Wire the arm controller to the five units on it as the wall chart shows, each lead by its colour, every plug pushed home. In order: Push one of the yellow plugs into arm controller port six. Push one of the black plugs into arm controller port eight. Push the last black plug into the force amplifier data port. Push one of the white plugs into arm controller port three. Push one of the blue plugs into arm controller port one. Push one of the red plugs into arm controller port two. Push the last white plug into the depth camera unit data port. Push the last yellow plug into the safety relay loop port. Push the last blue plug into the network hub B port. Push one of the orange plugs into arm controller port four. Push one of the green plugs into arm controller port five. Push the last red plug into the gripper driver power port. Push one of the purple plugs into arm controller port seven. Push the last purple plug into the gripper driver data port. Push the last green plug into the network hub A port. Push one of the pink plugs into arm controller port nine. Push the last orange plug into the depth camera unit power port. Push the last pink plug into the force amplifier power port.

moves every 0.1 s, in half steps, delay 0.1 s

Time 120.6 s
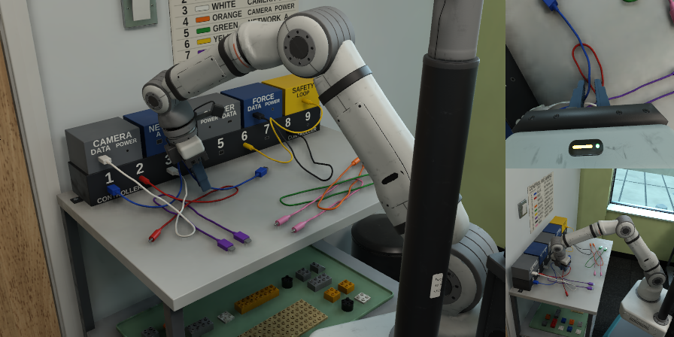C525 R472643522528596509536498407018e525551464

R500498500
R500486500
R500472500
R502460499
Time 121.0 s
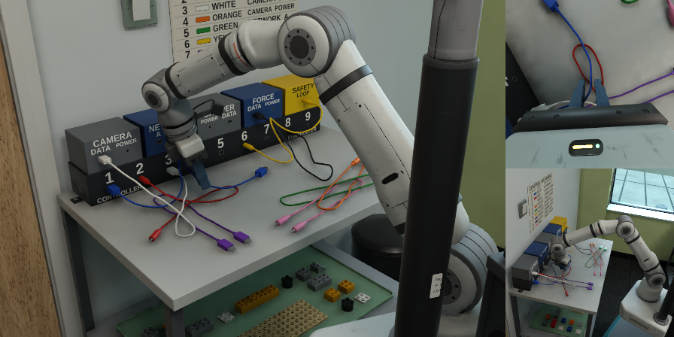C525 R472641522528596509536499407018e525551464

R505456503500498500510
R515460514500490500500
R527468527500480500500
R542480539500470500500
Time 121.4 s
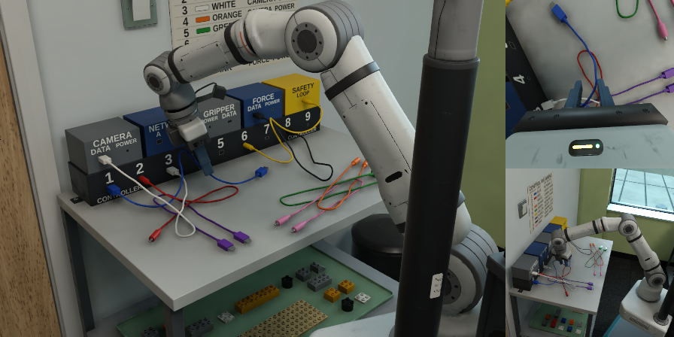C525 R474633524527596511541499409028e528549463

R550484545500464500500
R555492548500460500500
R554496550501460502500
R554502550501460502500
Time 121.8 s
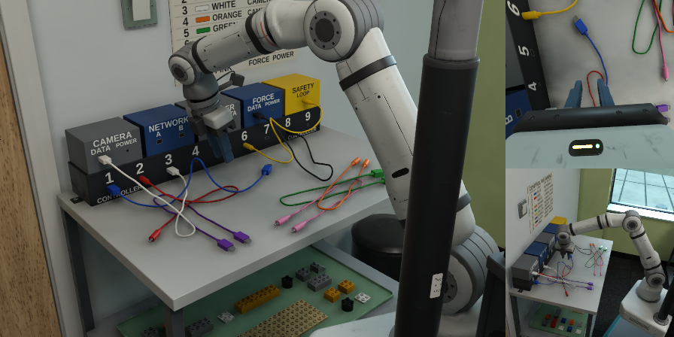C525 R485630534523596518563499423028e535545463

R554506550502460499500
R554514550502460499500
R553518548500462500500
R547526542500466500500
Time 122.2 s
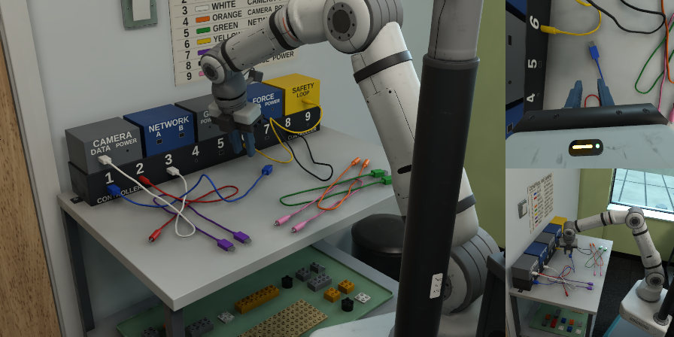C525 R496632544516596524583500444028e542542464

R536534535500472500500
R524534522500482500500
R512526511500492500500
R503514501
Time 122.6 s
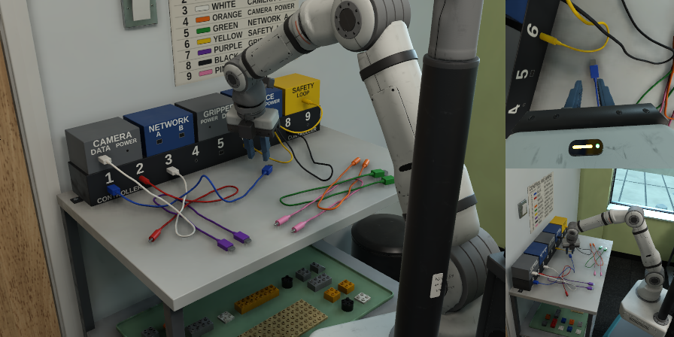C525 R503639551511596526591500459028e546543467

hold
hold
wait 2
R505504503504498499500
R508508506508498498500
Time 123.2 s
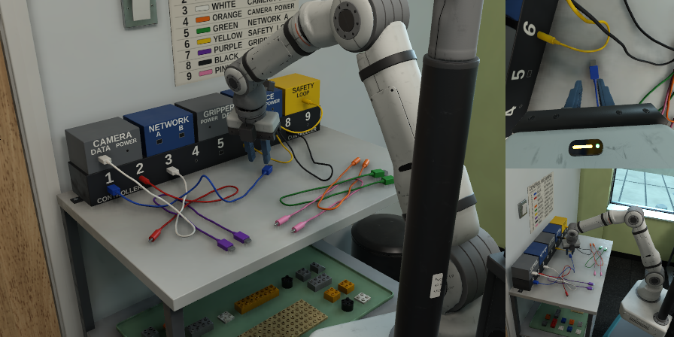C525 R503640551512596526591500459028e546543467

R514510510511498496500
R516510510513498496500
R516508510513496496500
R511510507511496494500
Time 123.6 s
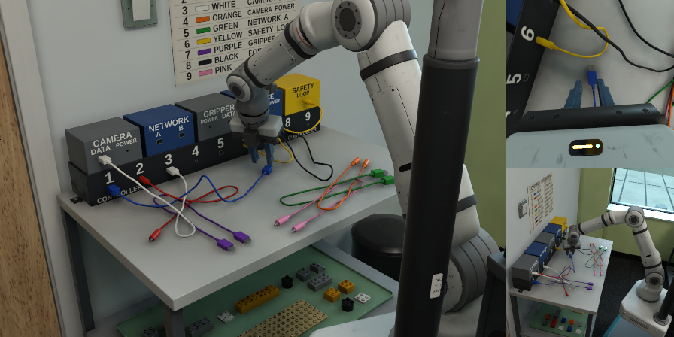C525 R505642553513593533592501461028e546542466

R506514506507498496500
R505520503
R503522501502500499500
R500522500
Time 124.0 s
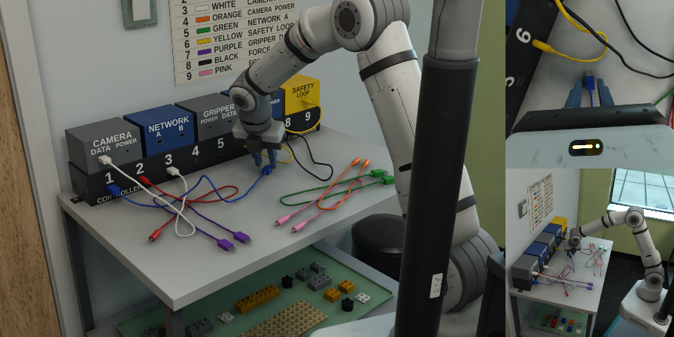C525 R507645554515591538593500462028e545543467

R500516500
R502510499
hold
hold
